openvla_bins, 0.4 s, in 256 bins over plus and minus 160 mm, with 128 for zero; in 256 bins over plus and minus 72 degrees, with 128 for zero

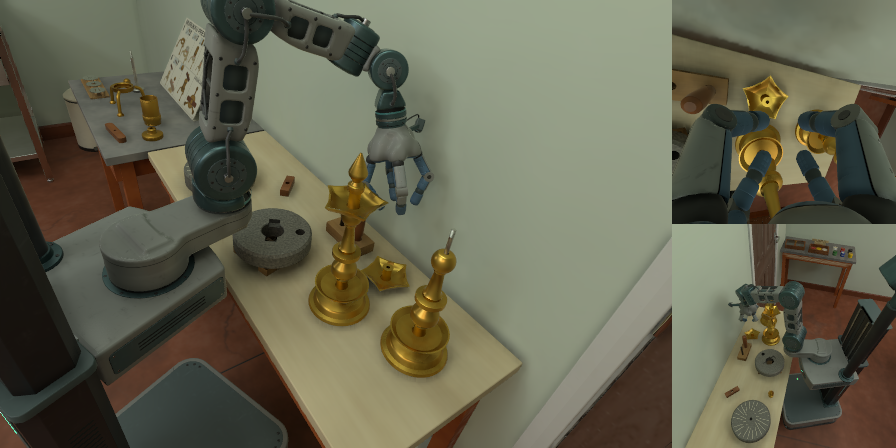R 129 -50 875, 13 90 42, 4 42 -91, 53, tips 0 -36 157, 36 0 157, 0 36 158, -36 0 157. Base. Camera 698, 10 -79 -61

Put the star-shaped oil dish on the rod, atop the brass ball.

120 187 174 128 128 128 84 128 128 128 128 128 128 128 128 128 128 128 128 128 128 128
